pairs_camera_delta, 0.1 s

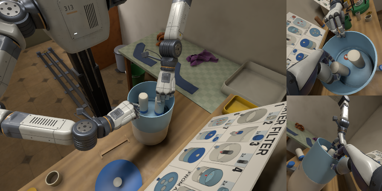R -38 73 618, 43 24 87, 59 -81 -7, 0, tips 14 37 124, 24 53 125, 6 53 125, -10 43 56, -22 42 51. L 78 16 683, 2 65 76, 20 -74 64, 25, tips 14 -18 124, 15 -73 125, 7 -45 63, -10 -42 56, -22 -42 51. Base. Camera 781, -2 -66 -75

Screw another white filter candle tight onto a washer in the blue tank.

R: position x=+0 y=+0 z=+0 rotation rx=+0.2 ry=+0.3 rz=-0.2 grip=-1 thumb thumb_x=+1 thumb_y=+17 thumb_z=-7 index index_x=-2 index_y=-9 index_z=-4 middle middle_x=+0 middle_y=-10 middle_z=-6 ring ring_x=+0 ring_y=-1 ring_z=+0 little little_x=+1 little_y=+0 little_z=+0 | L: position x=+1 y=+2 z=-1 rotation rx=-0.1 ry=+3.5 rz=+3.8 grip=-15 thumb thumb_x=+2 thumb_y=-18 thumb_z=-4 index index_x=+3 index_y=+17 index_z=-4 middle middle_x=+0 middle_y=+0 middle_z=+0 ring ring_x=+0 ring_y=+0 ring_z=+0 little little_x=+1 little_y=+0 little_z=+0 | base forward=+0 left=+0 turn_left=+0.0
